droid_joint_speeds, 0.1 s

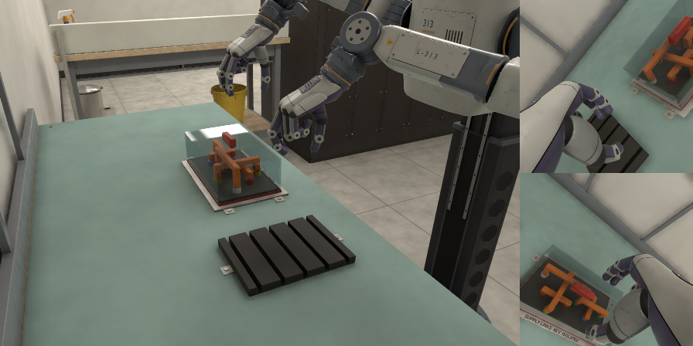R joints 119 39 -112 110 -106 67 -105, 572 -129 223, 1 -1 -100, 100 1 1, 70, tips 15 4 125, 23 89 126, 6 89 125, -10 40 66, -21 39 60. L joints 83 43 -77 111 61 -75 49, 565 111 167, 0 0 -100, -94 33 0, 44, tips 15 -17 124, 23 -76 125, 6 -76 125, -10 -40 66, -21 -39 60. Torso joints 696. Base. Camera 922 747 470, -36 -82 -44, -92 40 -1

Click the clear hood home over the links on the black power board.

done
